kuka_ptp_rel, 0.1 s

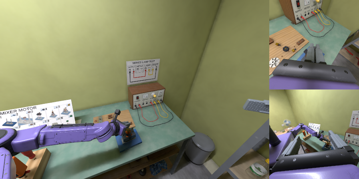R joints 141 101 83 128 146 69 -58, 322 -211 1365, 20 98 -7, 98 -20 1, 94. L joints 97 67 70 130 20 50 54, 539 156 1002, 75 -32 -57, -39 -92 0, 7. Torso joints 770. Base. Camera 139 20 1511, 85 19 -50, 22 -98 0

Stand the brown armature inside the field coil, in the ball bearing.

L: PTP_REL {A1 -0.36, A2 -0.10, A3 -0.11, A4 -0.12, A5 -0.58, A6 -0.15, A7 0.40}
L: GRIP(0.0)
